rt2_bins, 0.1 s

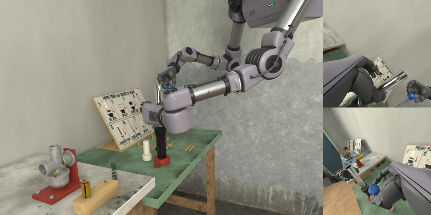R 418 -224 313, -4 78 -63, 99 -5 -12, 14, tips 15 26 124, 22 65 126, 5 45 64, -12 42 56, -28 40 51. L 519 -27 263, -38 -93 0, -93 38 0, 44, tips 15 -17 124, 23 -76 125, 5 -76 125, -11 -40 66, -27 -37 59. Base. Camera 680 867 415, -19 -96 -18, -98 21 -6

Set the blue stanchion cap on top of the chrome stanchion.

0 139 138 141 127 129 130 254 128 128 128 128 128 128 128 128 128 128 128 128 128 128 128 128 128 128 128 128 128 138 128 128 128 128 128 128 128 128 128 128 128 128 128 128 128 128 128 128
